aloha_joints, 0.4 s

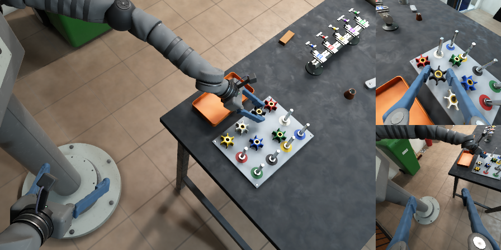R joints 19 63 17 126 -100 117 -67, 361 -275 1138, 11 73 -67, 98 -19 -4, 124. L joints 74 6 -93 40 -149 43 46, 864 79 864, 77 -5 -64, -7 -100 0, 43. Camera 590 -486 1846, 2 45 -89, 100 3 4
[1.294, 0.111, -1.624, 0.699, -2.605, 0.744, 0.796, 0.35, 0.324, 1.096, 0.289, 2.197, -1.737, 2.047, -1.177, 1.00]

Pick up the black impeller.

[1.327, 0.246, -1.626, 0.946, -2.569, 0.762, 0.734, 0.27, 0.324, 1.097, 0.289, 2.197, -1.738, 2.047, -1.177, 1.00]
